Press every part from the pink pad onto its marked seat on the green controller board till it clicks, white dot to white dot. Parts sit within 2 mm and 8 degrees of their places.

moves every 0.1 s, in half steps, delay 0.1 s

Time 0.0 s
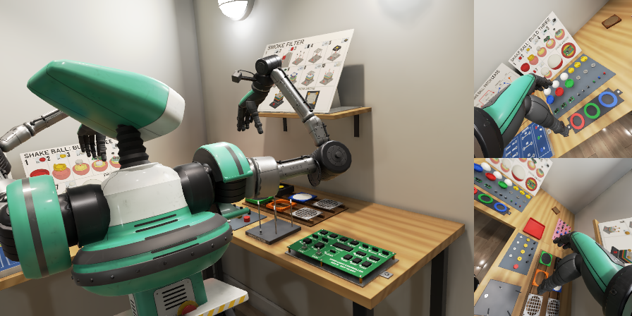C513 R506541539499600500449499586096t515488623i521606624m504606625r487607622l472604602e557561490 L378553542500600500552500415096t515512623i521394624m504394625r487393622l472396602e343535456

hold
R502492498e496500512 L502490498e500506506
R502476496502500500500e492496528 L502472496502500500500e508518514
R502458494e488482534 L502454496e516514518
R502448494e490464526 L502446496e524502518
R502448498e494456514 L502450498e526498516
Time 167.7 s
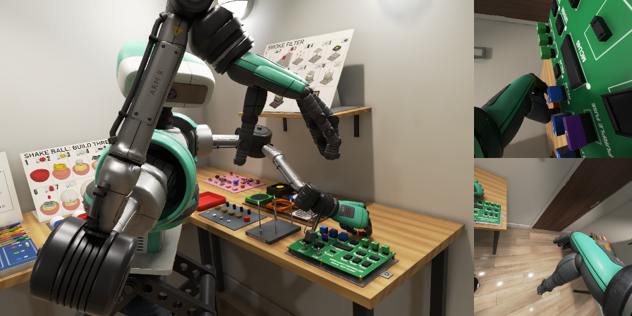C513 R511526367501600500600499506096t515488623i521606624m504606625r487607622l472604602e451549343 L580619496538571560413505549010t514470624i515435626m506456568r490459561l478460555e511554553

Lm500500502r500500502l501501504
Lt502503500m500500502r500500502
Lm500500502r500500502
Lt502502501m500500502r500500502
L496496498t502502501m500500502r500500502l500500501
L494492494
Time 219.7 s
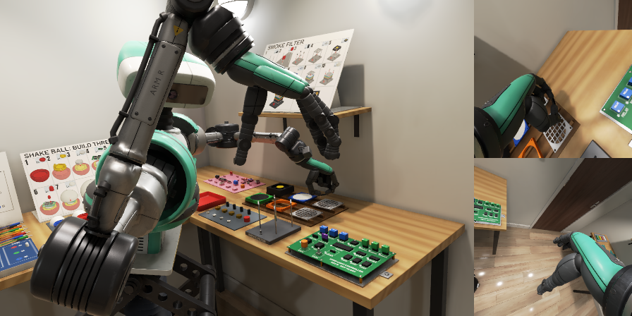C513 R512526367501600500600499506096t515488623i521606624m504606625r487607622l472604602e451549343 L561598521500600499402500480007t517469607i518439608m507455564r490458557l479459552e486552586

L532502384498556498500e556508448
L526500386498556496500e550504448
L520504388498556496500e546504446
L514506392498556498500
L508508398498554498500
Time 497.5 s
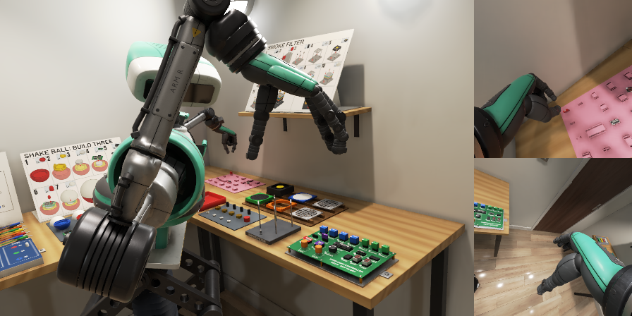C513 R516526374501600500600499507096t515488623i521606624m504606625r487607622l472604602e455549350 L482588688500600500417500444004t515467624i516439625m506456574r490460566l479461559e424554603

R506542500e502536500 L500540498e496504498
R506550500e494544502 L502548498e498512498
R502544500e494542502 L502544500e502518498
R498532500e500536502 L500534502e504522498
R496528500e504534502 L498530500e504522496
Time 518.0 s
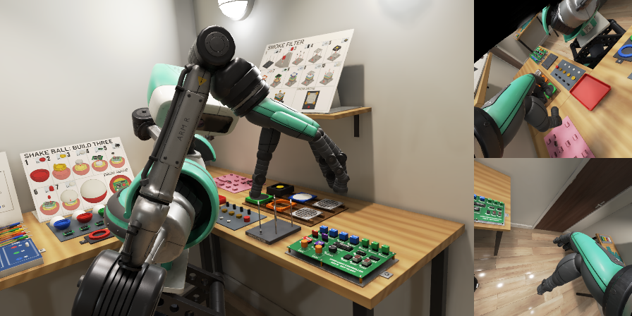C513 R516540374501600499600500507096t515488623i521606624m504606625r487607622l472604602e457564351 L464562627502600497466504594014t517474606i517433608m507457574r490460566l478461560e415526587

L536550588502512502500e612482550
L558576576502508502500e592534560
L574596560500506502500e574566560
L586608540e568570552
L592610524e562568540
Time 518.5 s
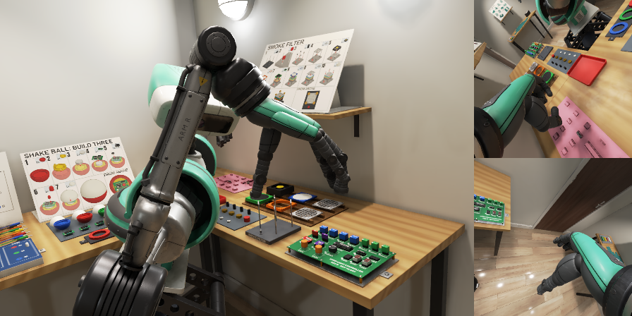C513 R516540374501600499600499507096t515488623i521606624m504606625r487607622l472604602e457564351 L478579646501600497475503597014t517474606i517433608m507457574r490460566l478461560e440534601

L590602512500498500500e558566530
L586594504e554566524
L568584502e542566516
L540566504e528556512
L520554506500500500500e522548508
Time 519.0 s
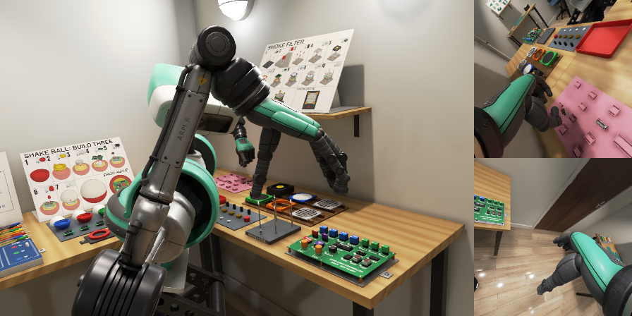C513 R516540374500600499600500507096t515488623i521606624m504606625r487607622l472604602e457564351 L499604648500600496474504597014t517474606i517433608m507457574r490460566l478461560e453551607

L512546506
L504540504
L500528502500500500500
L500514500
hold
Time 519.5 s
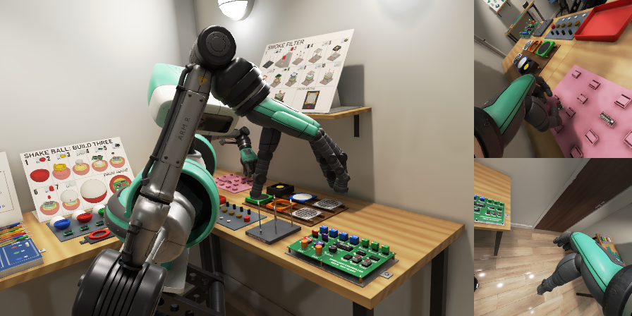C513 R516540374500600499600500507096t515488623i521606624m504606625r487607622l472604602e457564351 L501614649500600496475504597014t517474606i517433608m507457574r490460566l478461560e456557607

hold
hold
hold
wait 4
L500508502
L500516502502500502500
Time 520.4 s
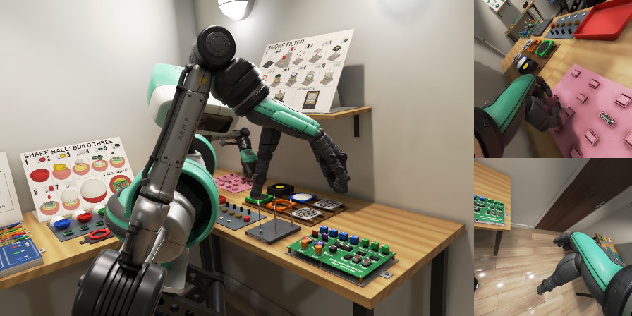C513 R516540374501600499600500507096t515488623i521606624m504606625r487607622l472604602e457564351 L501615649500600496474504597014t517474606i517433608m507457574r490460566l478461560e456557607

L500518502
L500514502
L500512502
L500510500
L500508500
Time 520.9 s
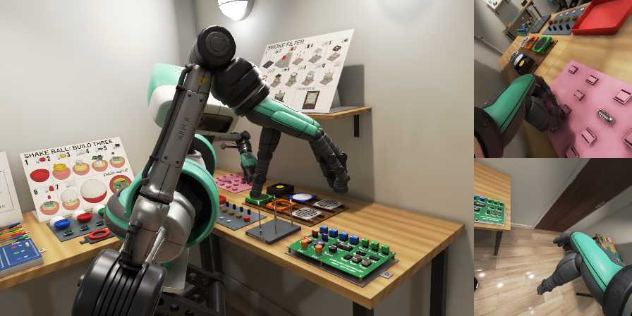C513 R516540374501600499600500507096t515488623i521606624m504606625r487607622l472604602e457564351 L501619650499600497475503597014t517474606i517433608m507457574r490460566l478461560e457557607

L500504500
L500502500
hold
Lt501495500i501505500
hold
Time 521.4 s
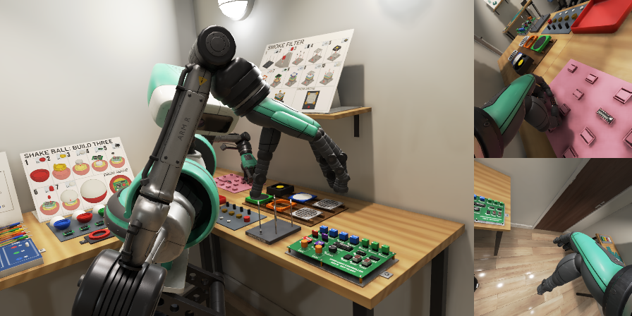C513 R516540374500600499600500507096t515488623i521606624m504606625r487607622l472604602e457564351 L501620650499600497475503597012t517473607i517434608m507457574r490460566l478461560e458558607

Lt500496500i500505500
Lt500498500i501505500
Li501505500
Lt500502499i500501499
Lt500499498i500502498m499500499r500500498l501500499
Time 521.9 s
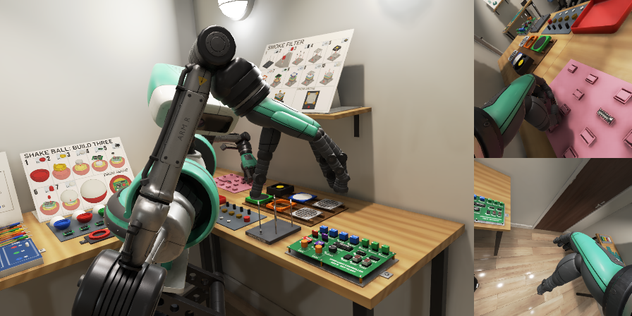C513 R516540374501600499600500507096t515488623i521606624m504606625r487607622l472604602e457564351 L501620650499600497475503597006t518470607i518440608m507457574r490460566l478461560e458558607

Lt500497498i500503498m500500497r500500497l501500497
Lt500496499
Li501504499m500500497r500500497l500500497
Li501505498m500500497r500500497
Lm500500497r500500497l500500498
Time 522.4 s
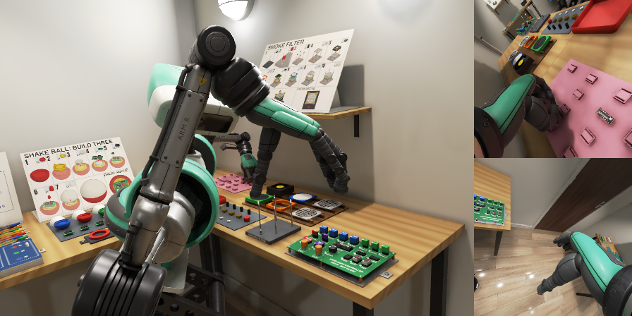C513 R516540374501600499600500507096t515488623i521606624m504606625r487607622l472604602e457564351 L501620650499600497475503597006t518469607i518439608m506457570r491460562l479461556e458558607

Lm500500497r500500497l500499498
L500498500
L500494500m500500497r499499498l500499498
L500486500
L500476500e484510502
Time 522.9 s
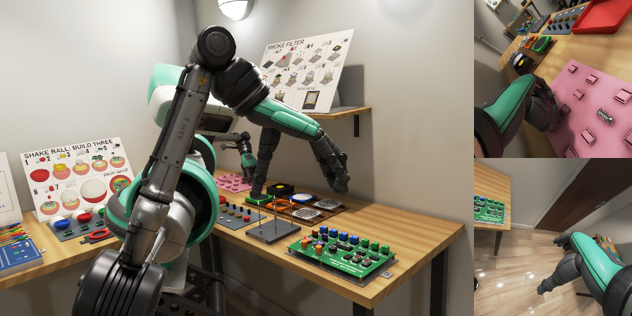C513 R516540374500600499600500507096t515488623i521606624m504606625r487607622l472604602e457564351 L501618650499600497474503597006t518469607i518439608m507457565r490459558l478459553e457557607

L498470498502500498500m500499499r500498499e482512502
L498470498
L498472496
L498476494
L500474494
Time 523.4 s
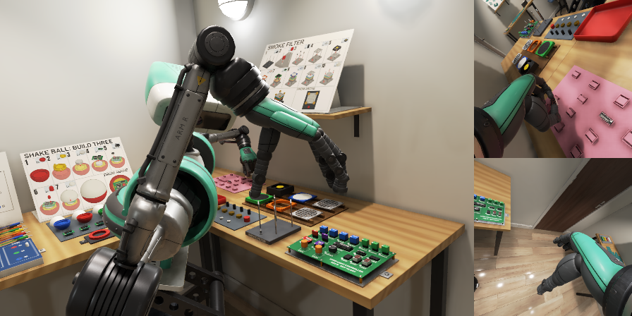C513 R516540374500600499600500507096t515488623i521606624m504606625r487607622l472604602e455563351 L501611649500600497474503597006t518469607i518439608m507456564r490458557l478459552e453561607

L498474492500498500500
L488472484500492502500
Re508504500 L480474476498488500500e448518498
L476470472498486500500
L474462472498484500500e442516490
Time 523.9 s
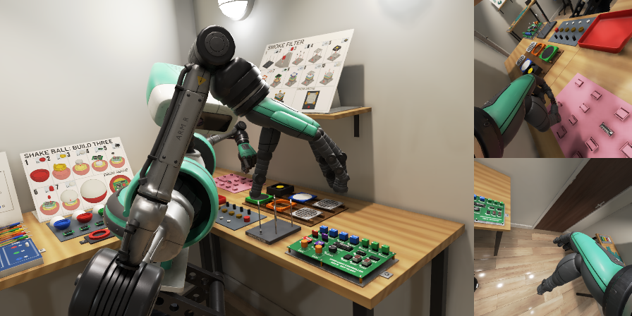C513 R516541374500600499600500507096t515488623i521606624m504606625r487607622l472604602e456564351 L498605644500600497468503595006t518469607i518439608m507456564r490458557l478459552e444569607

L472460468498482498500e444518488
L456456448496472498500e424540474
L436446424492460500500e404556460
L428444410490456500500e408562450
L430450404490460502500e420558442
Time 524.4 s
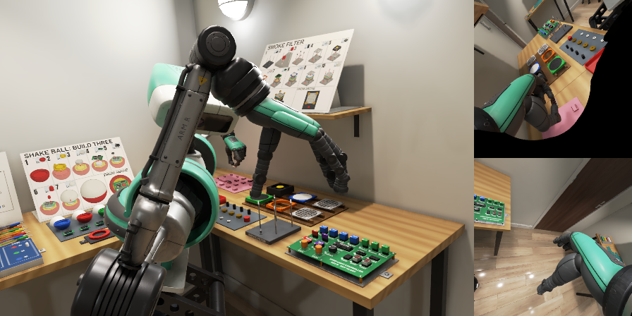C513 R516540374500600499600500507096t515488623i521606624m504606625r487607622l472604602e456564351 L486593631502600494445506583006t518469607i518439608m507456564r490458557l478459552e427577601

L438462398488464504500e434554442
L450474400488468506500e450550444
L470490414490478506500e472544456
L490498430490486506500
L498502436492490506500
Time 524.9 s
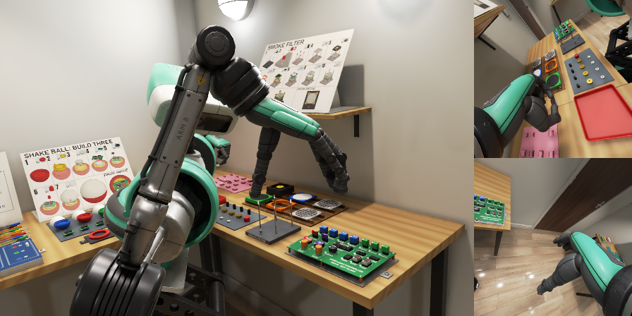C513 R516540374501600499600500507096t515488623i521606624m504606625r487607622l472604602e456564351 L473586604500599487422508562006t518469607i518439608m507456564r490458557l478459552e409593585

L508504430492490506500
L530508416492490506500
L552508406492494508500
L570506406492500508500
L582504412492504506500
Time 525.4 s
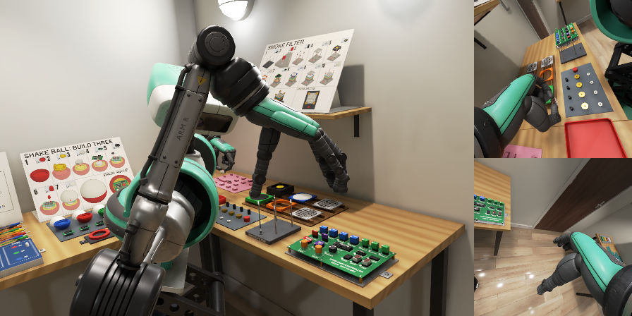C513 R516540374501600499600500507096t515488623i521606624m504606625r487607622l472604602e456564351 L482588580493598482418505557006t518469607i518439608m507456564r490458557l478459552e408595583

L588502418492506506500
L592500420494506506500
L596496420496504504500
L598494420498504502500
L598490420500502502500
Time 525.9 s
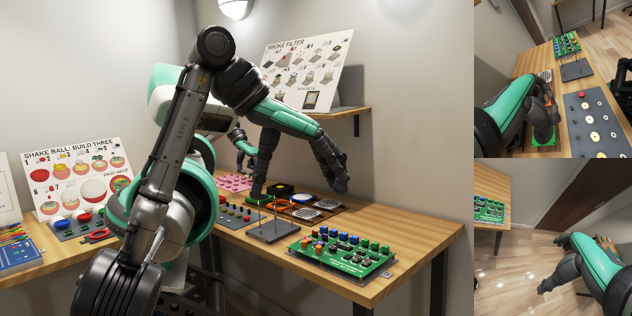C513 R516540374501600499600499507096t515488623i521606624m504606625r487607622l472604602e456564351 L506587558485597479421502561006t518469607i518439608m507456564r490458557l478459552e424582599

L598488420e614450548
L596486418502494500500e624454535
L592484418504488500500e610420522
L586482416506482502500e584348506
L578484412508476502500e558262468
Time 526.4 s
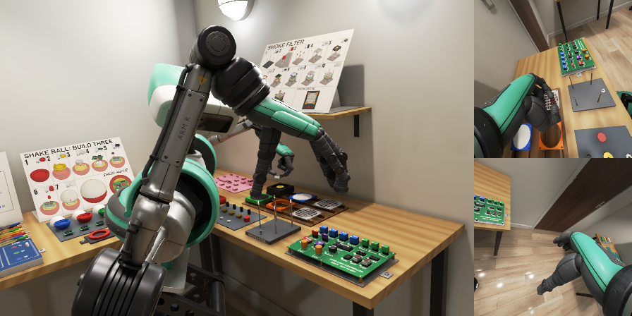C513 R516540374500600499600500507096t515488623i521606624m504606625r487607622l472604602e456564351 L531584535483597481417496555006t518469607i518439608m507456564r490458557l478459552e454557607

L568482410508468500500
L564486408508458500500e566328412
L556486400508458500500
L550490402508456500500e576404396
L544492402510454500500
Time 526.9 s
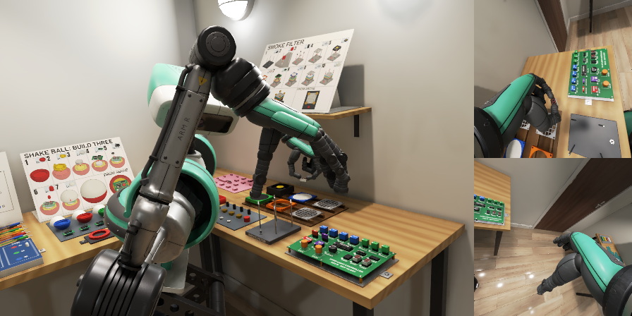C513 R516540374500600499600500507096t515488623i521606624m504606625r487607622l472604602e456564351 L546580509486598485403490524006t518469607i518439608m507456564r490458557l478459552e472512583

L538498400510452498500
L534508398512450496500
L534522400512448496500
Re500502500 L536536402510446494500e720770435
L542538396512432490500
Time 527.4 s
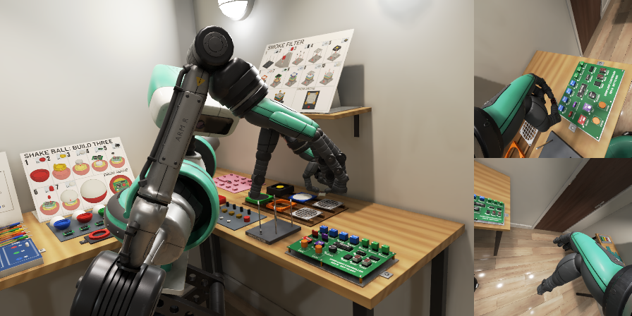C513 R516541374501600499600500507096t515488623i521606624m504606625r487607622l472604602e457564350 L552586486490599490401489493006t518469607i518439608m507456564r490458557l478459552e500520570

L543552374518420488500
L531580346536420494500
L525586316554424498500e508548500
L527606296560420500500e508550502
L529632288560416500500e508552502
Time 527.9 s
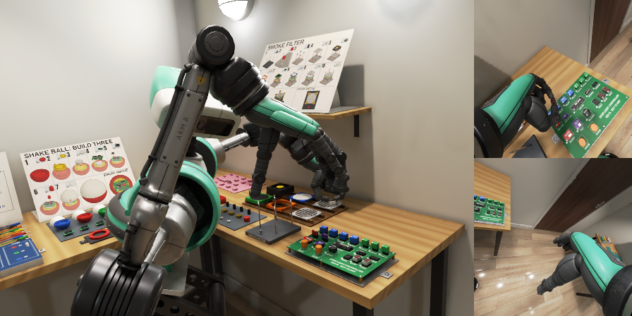C513 R516540374501600499600499507096t515488623i521606624m504606625r487607622l472604602e456564351 L557589483499597474405491471006t518469607i518439608m507456564r490458557l478459552e514549571

L529648282560414500500
L527660282
L527666280
hold
hold
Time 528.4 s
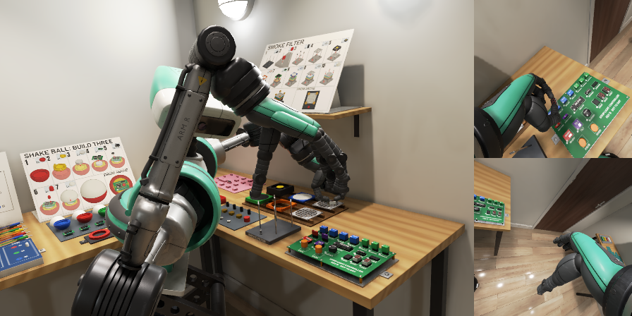C513 R516540374500600499600500507096t515488623i521606624m504606625r487607622l472604602e456564351 L557589483499597474405491471006t518469607i518439608m507456564r490458557l478459552e514549571

L500500500500500500500
hold
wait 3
L486486524504508498500e478478524
L474474550508518498500e452456550
L462464570510524496500e428452566
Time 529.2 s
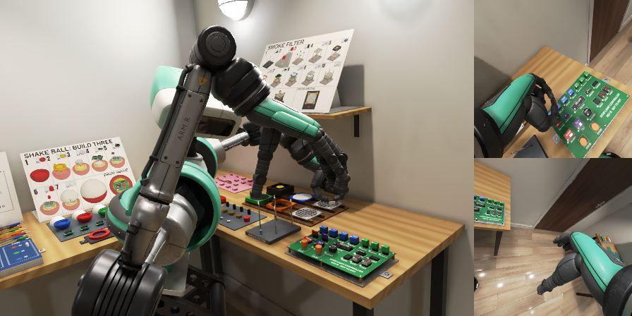C513 R516540374500600499600500507096t515488623i521606624m504606625r487607622l472604602e457564351 L555588486499597476404492475006t518469607i518439608m507456564r490458557l478459552e509544577

L456460580510528496500e414466574
L454454586512532496500e410492576
L452452592514534496500e406514574
L448466596514534498500e404534568
L450480594514534498500
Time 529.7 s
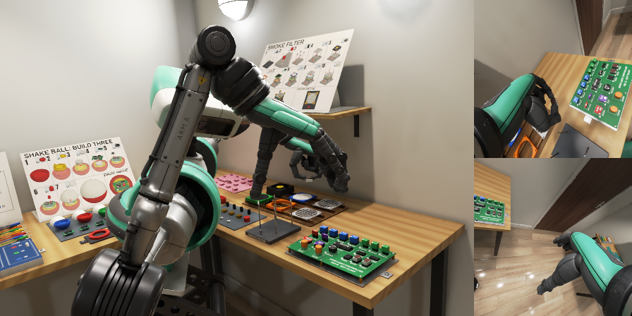C513 R516540374500600499600500507096t515488623i521606624m504606625r487607622l472604602e456564351 L543576510498599487400498502006t518469607i518439608m507456564r490458557l478459552e484544597

L454492590514532496500
L456498584512530496500
L460500572512526498500
L468500558510520498500
L484500532506512500500
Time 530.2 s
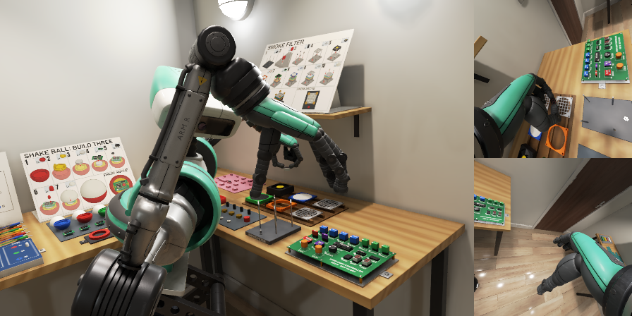C513 R516540374501600499600500507096t515488623i521606624m504606625r487607622l472604602e456564351 L532575533500600498404501529006t518469607i518439608m507456564r490458557l478459552e459556607

L496500510
hold
hold
Re484492500 L492500518e474500502
L484500534500502500500
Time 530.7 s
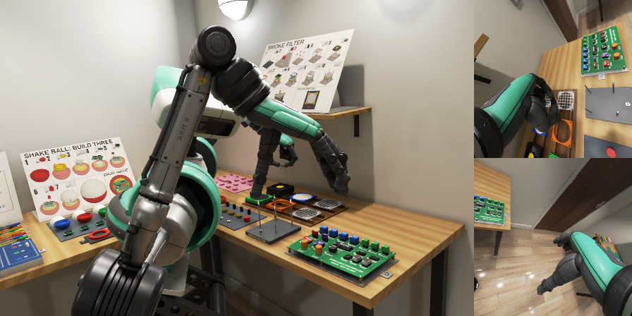C513 R516540374500600499600500507096t515488623i521606624m504606625r487607622l472604602e455563351 L530575536500600500405500533006t518469607i518439608m507456564r490458557l478459552e456557607

L480498538
L484502532
L494498520
hold
hold
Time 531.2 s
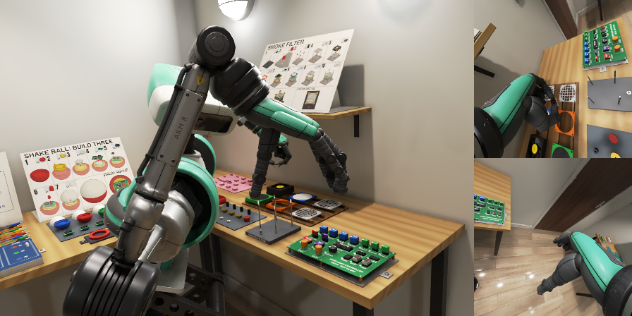C513 R516540374500600499600500507096t515488623i521606624m504606625r487607622l472604602e454563351 L527575544500600500406500533006t518469607i518439608m507456564r490458557l478459552e449560607

hold
hold
hold
hold
L500500500500502500500
Le502504502
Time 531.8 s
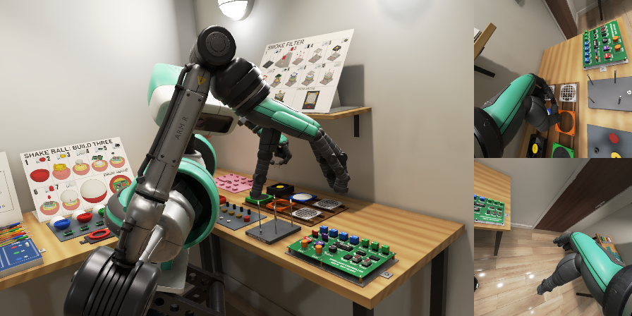C513 R516540374500600499600500507096t515488623i521606624m504606625r487607622l472604602e454563351 L527575544500600500406500534006t518469607i518439608m507456564r490458557l478459552e449560607

hold
Le502502502
Le502500502
Le502500502
Le500500502
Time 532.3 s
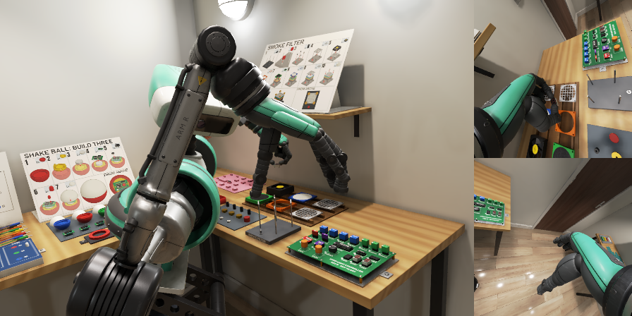C513 R516540374500600499600500507096t515488623i521606624m504606625r487607622l472604602e455563351 L527575544500600500406500534006t518469607i518439608m507456564r490458557l478459552e449561607

Le500500502
Le500500502
Le504500502
Le502502502
Re494496500 Le502502502
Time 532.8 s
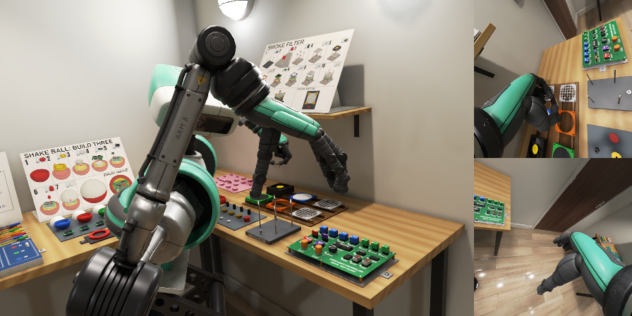C513 R516540374501600499600500507096t515488623i521606624m504606625r487607622l472604602e455563351 L527575544500600500406500534006t518469607i518439608m507456564r490458557l478459552e449561607

hold
L500498500e500500502
Le500500502
Le558578496
hold
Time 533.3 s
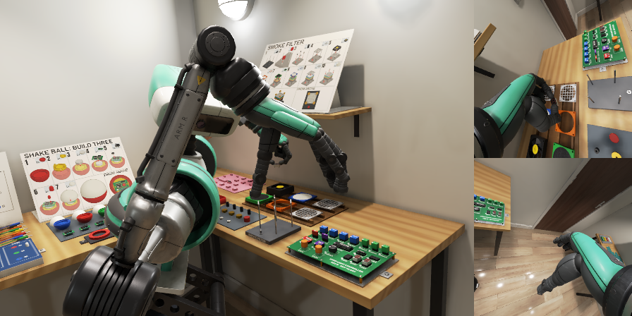C513 R516540374501600499600500507096t515488623i521606624m504606625r487607622l472604602e454563351 L527575545500600500406500533006t518469607i518439608m507456564r490458557l478459552e449562607

hold
hold
hold
hold
Le526514496
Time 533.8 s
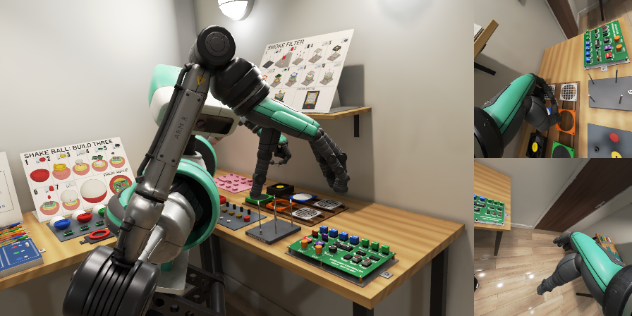C513 R516540374501600499600500507096t515488623i521606624m504606625r487607622l472604602e454563351 L527575544500600500406500534006t518469607i518439608m507456564r490458557l478459552e456571607

Re502500500 Lt501497498e522526494
Le530540490
Le540550486
Le544552482
Le548552476
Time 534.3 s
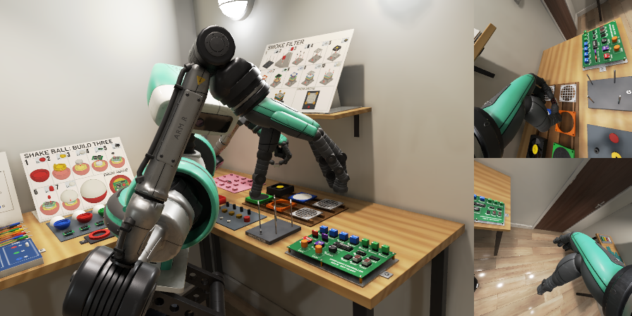C513 R516540374500600499600500507096t515488623i521606624m504606625r487607622l472604602e454563351 L527575544500600500406500534006t519469607i518439608m507456564r490458557l478459552e465582603

Le546546474
hold
hold
L502498498500498500500
L510500486500494500500e500476508
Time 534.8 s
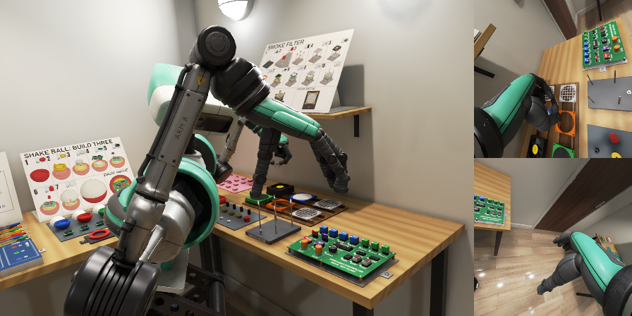C513 R516540374500600499600500507096t515488623i521606624m504606625r487607622l472604602e454563351 L527575544500600500406500534006t519469607i518439608m507456564r490458557l478459552e471588600

L518502470500490500500e500452516
L526504456500486498500e514440514
L532506450500480498500e548464496
L538506442498478498500e580488472
L542504432498476498500e592486462
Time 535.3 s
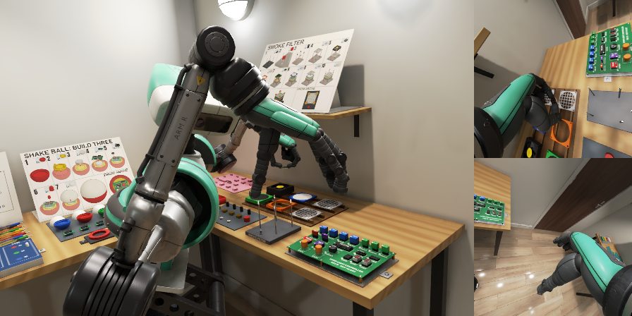C513 R516540374501600499600499507096t515488623i521606624m504606625r487607622l472604602e454563351 L535576532500600500402500519006t519469607i518439608m507456564r490458557l478459552e481578599

L542506424498474498500e592470456
L542508418500472498500e590458450
L536510410500470498500e588446440
L530510402500468496500e584436430
L528512398498468496500e578434416
